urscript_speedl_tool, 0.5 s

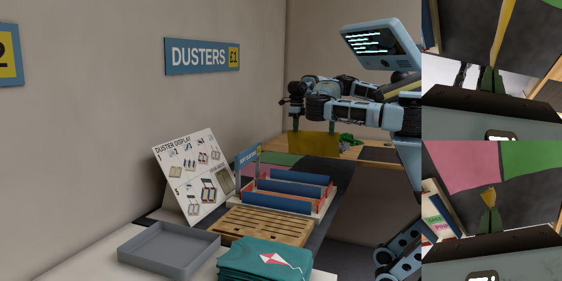R 420 340 1779, 0 100 0, 47 0 88, 2. L 573 339 1700, 1 100 0, 46 0 89, 2. Base. Camera 551, 0 21 98, 100 1 0

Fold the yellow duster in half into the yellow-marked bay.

speedl(in_tool([0.000, 0.000, 0.000, 0.00, 0.00, 0.00]), a=5) # right
rq_move(255) # right
speedl(in_tool([0.000, 0.000, 0.000, 0.00, 0.00, 0.00]), a=5) # left
rq_move(255) # left
set_base([0.005, 0.170, 0.000])
